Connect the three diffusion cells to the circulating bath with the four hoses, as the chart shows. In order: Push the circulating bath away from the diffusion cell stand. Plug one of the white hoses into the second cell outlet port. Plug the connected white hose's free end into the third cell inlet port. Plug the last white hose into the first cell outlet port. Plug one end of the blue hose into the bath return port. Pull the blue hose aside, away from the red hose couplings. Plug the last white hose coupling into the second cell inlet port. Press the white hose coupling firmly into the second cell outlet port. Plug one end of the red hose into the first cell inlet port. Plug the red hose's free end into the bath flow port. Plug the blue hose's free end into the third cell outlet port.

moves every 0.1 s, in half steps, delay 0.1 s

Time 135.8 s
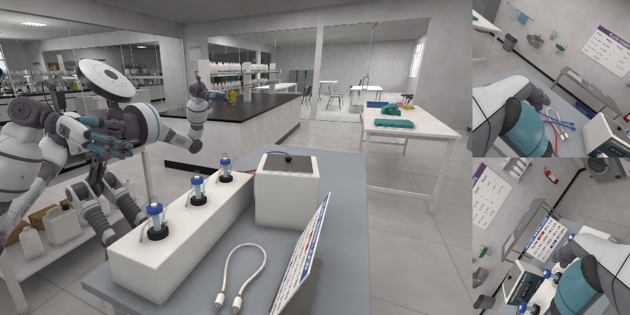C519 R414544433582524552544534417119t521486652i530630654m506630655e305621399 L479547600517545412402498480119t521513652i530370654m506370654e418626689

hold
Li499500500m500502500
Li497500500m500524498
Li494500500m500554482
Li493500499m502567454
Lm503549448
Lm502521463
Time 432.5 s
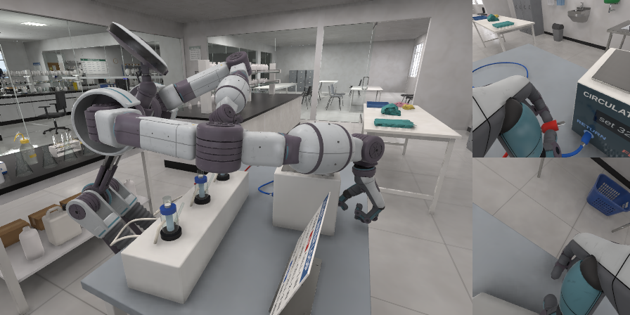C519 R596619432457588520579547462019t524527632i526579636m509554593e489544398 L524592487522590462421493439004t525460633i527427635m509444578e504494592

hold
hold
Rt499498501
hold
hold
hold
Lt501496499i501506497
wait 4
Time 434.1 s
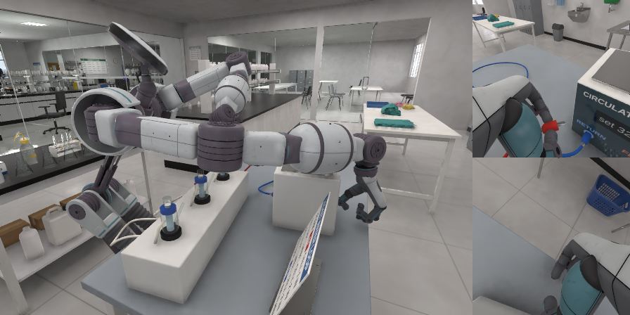C519 R598618431457588520580547462020t523526633i526579636m509554593e490544400 L524592487522590462421493439005t525461633i527428635m509444578e504494592

R505500498t501509500
Rt501508498
Rt501504500
hold
Rt500500501
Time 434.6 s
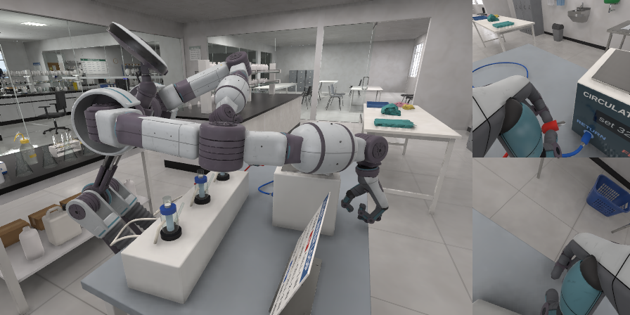C519 R599618431457588520580547462010t525537633i526579636m509554593e490544401 L524592487522590462421493439005t525461633i527428635m509444578e504494592

hold
L501500498499498502500
R497500501 L502498479495494507500
R495500502 L502498458490486513500
L503498443486480518500
R496502499 L504500435483478521500t501493497e515520463
R496500500 L505500433483478521500t501492497i501507497
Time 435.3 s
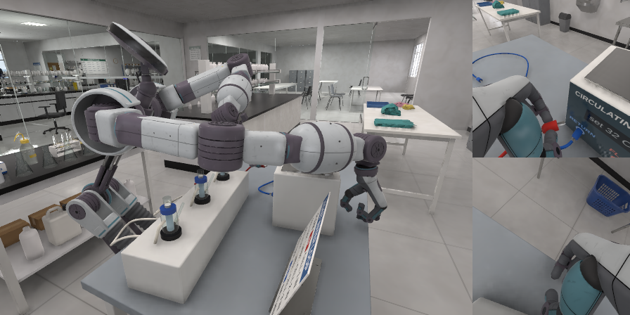C519 R598618431458588520580547462010t524537633i526579636m509554593e490544400 L524592480518589458428483433005t525461633i527428635m509444578e506497587

R493500502 L502500430484478519500t501491496i502508496
R493498502 L499508431486476518500t501490496i502509495
R495500502 L496518429490474515500t501489496i502510495
R496500500 L490532432496472509500t501488495
R496502500 L486542437500472504500e506524403
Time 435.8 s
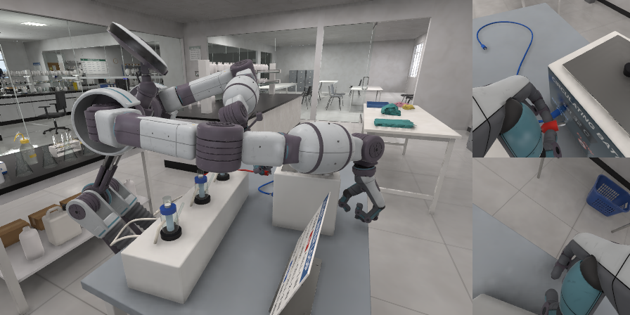C519 R596618432458588520580547462010t524537633i526579636m509554593e489544399 L524594460514585450451462421004t524460633i527428635m509444578e511506569

R496500500 L485550445504474501500t502489495
R495498502 L484556453504476500500
R497498503 L488564470502480501500
R497500503 L493564484499484502500t502491496i501509496
R497502503 L496554499497488503500t502494498i501506498
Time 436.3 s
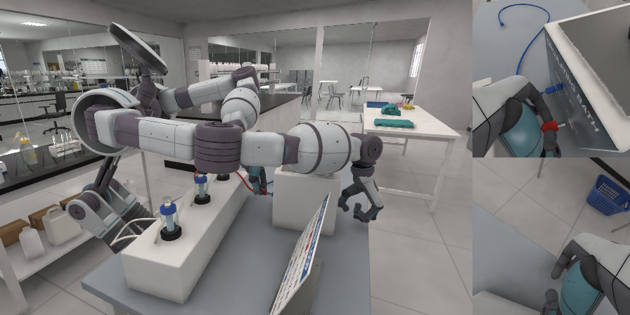C519 R595618432458588520580547462010t524537633i526579636m509554593e488544398 L521607448522587456468464412003t524460633i527428635m509444578e511513551

L497540503497492503500t501496498i500504498
R497500501 L498530506497496501500
L499524504497496501500t501495498i501505498
R498498499 L499514502
hold
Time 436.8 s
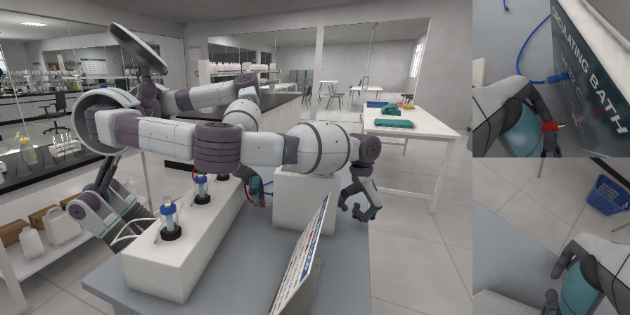C519 R595619433458588520580547462010t524537633i526579636m509554593e488544397 L520618449524586456476461411004t525461633i527428635m509444578e512521550

hold
L499500502
hold
L502500501
L510502495498494493500
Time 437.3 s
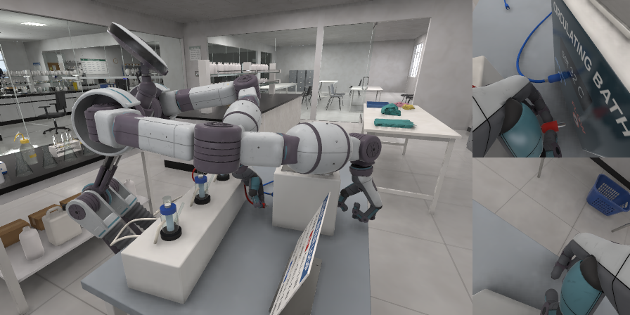C519 R595618432457588520580547462010t524537633i526579636m509554593e488544397 L520618449524586456476461411004t525461633i527428635m509444578e513521550

L520504493498488488500
L518504492499490491500
L515500495500496496500e501516496
L512500496e505524509
L512500498e505528509
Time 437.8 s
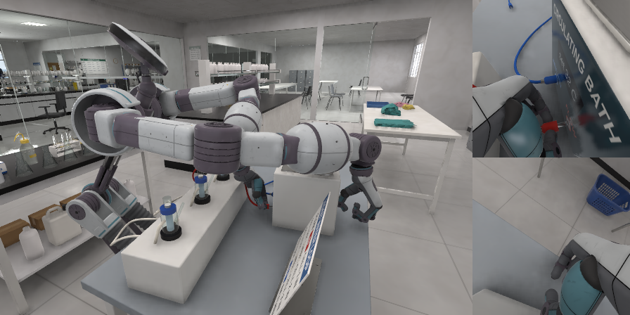C519 R595618432458588520580547462010t524537633i526579636m509554593e488544397 L525619447531584457479462410004t525461633i527428635m509444578e513524548

L510502497e503518503
L510498495e501506503
hold
Lt502494498
R500502500 Lt502493497i501506497
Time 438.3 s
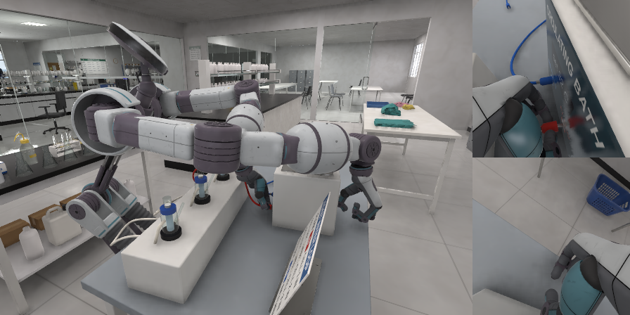C519 R594618432458588520580547462010t524537633i526579636m509554593e488543397 L526619447531584456479461410004t524461633i527428635m509444578e513527549

Lt502491497i501507497
L504500500500498500500t502488495i502510495m500500501
R496500500 L510498497499496502500t503481491i503517491m500500502
R490500503 L515496495499492504500t504474486i505523485
R490500503 L517496494496490505500i503524484
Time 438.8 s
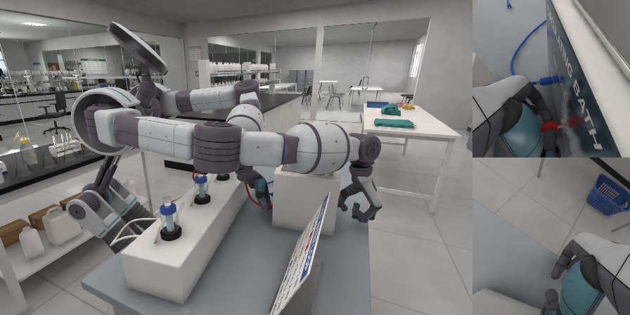C519 R594618433458588520580547462009t525537633i526579636m509554593e487543396 L527619447531584457481461410002t524459633i531428635m509444579e513527548

R490502505 L520496493493490506500t506474485i502525484m500500499
R488504504 L522498494493492508500t507474486i504524486
R487506506t499494502 L524498494491492507500t508474486
R487508506t498492503 L526498495491494505500t507475486i505525485
R487508506t497489504 L526498495491494505500
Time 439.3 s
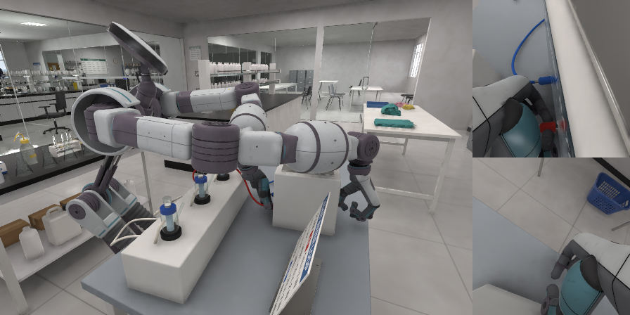C519 R592617433457588521579548462001t526545630i526579636m509554593e487543396 L529618446530584454490455411001t520458632i527428634m509444579e514530551

R484510507t496486505 L526498495491496505500
R483510506t495483506 L526498495493498506500
Rt495481506
Rt494478506 L518498498497500501500
Rt494475506
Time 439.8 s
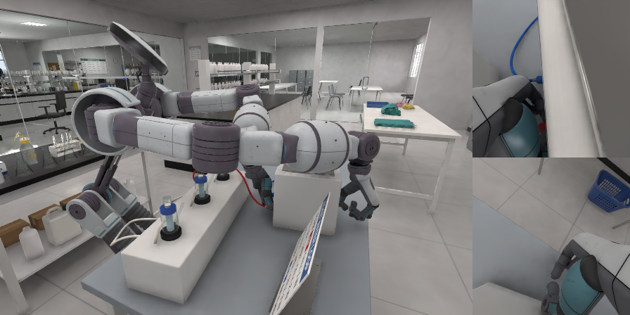C519 R592617433455587522578550462000t527547630i526579636m509554593e487543396 L530618445528582451494450413001t518457632i528428635m509444579e514531553

Rt493474505
R484510507t493473505 L517496500500500500500t507481491i503519489
R495510502t493472505 L507496503t503493497i501507497
R507508498t493473506 L500498506t500501500i499500500
R512504498t494477504 L495498507i499500500
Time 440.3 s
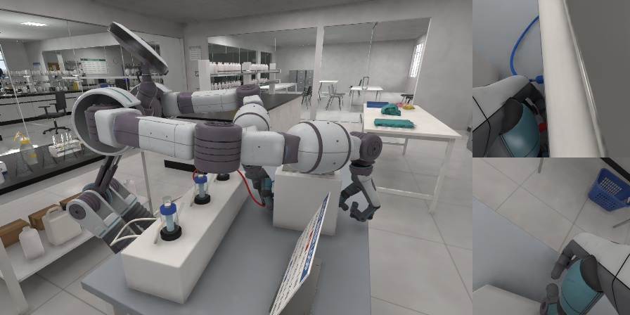C519 R594618433455586522577550461007t526540632i526579636m509554593e488544398 L530618445529582451495450414002t517458632i528428635m509444579e514531554

R509498499t494481502 L493498506t501500500i500499500
R504496500t496488500 Lt501500500i500499500
Rt498494499 Lt501501499i500497499
Rt499498498 Lt502506499i499491499m500501504
Rt500498499 Lt505510500i498487500m500500507
